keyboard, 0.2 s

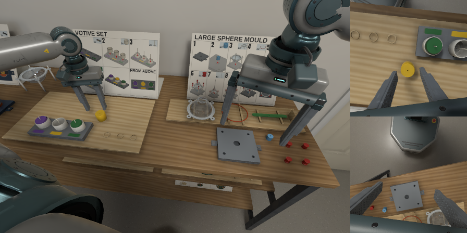R 187 310 259, 0 100 0, -88 0 47, 128. L -322 462 500, 0 100 -1, -99 0 -12, 55. Base. Camera 1407, 0 72 69, 100 0 0

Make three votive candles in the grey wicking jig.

R> s1 L> f1
